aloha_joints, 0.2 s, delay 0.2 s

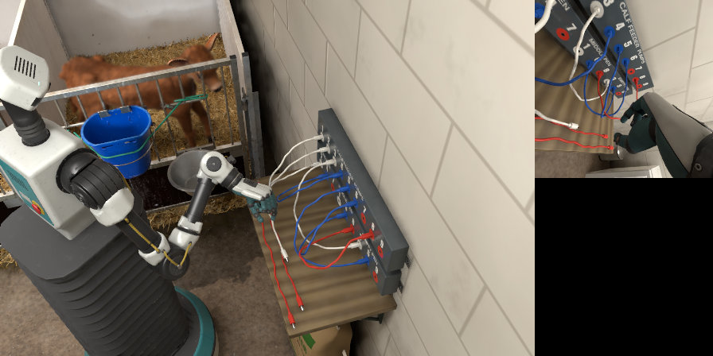R joints 4 18 121 -41 -108 30, 328 -445 190, -24 -45 -86, 55 -79 26, 11, tips 15 29 125, 15 65 125, 6 44 75, -10 40 65, -21 39 59. Torso joints 427. Base. Camera -338 -1050 1350, 50 45 -74, 62 -79 -5
[0.077, 0.321, 2.113, -0.721, -1.886, 0.524, 0.11, 0.015, 0.029, 0.125, 0.015, 0.065, 0.125, 0.006, 0.044, 0.075, -0.010, 0.040, 0.065, -0.021, 0.039, 0.059, 0.427, 0.000, 0.000, 0.000]

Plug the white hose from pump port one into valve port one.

[-0.033, 0.327, 2.030, -0.663, -1.798, 0.377, 0.10, 0.015, 0.029, 0.125, 0.015, 0.066, 0.125, 0.006, 0.044, 0.075, -0.010, 0.040, 0.066, -0.021, 0.039, 0.059, 0.427, 0.000, 0.000, 0.000]
